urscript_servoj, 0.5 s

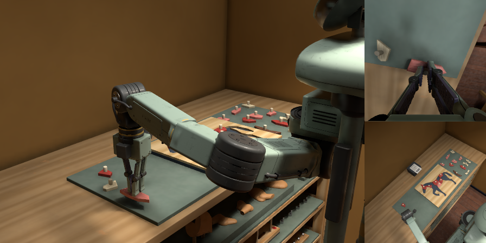R joints -94 105 80 107 72 96 63, 588 283 63, -1 0 -100, -98 -19 1, 9. Torso joints 587. Base. Camera -169 979 617, 61 -72 -34, -76 -65 0
servoj([-1.6410, 1.8367, 1.3876, 1.8723, 1.2548, 1.6689, 1.1055])
rq_move(235)
set_torso([0.587])
set_base([0.000, 0.000, 0.0000])

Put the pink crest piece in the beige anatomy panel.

servoj([-1.5309, 1.8621, 1.3133, 1.8815, 1.2083, 1.7240, 1.2845])
rq_move(254)
set_base([0.000, 0.000, -0.0002])
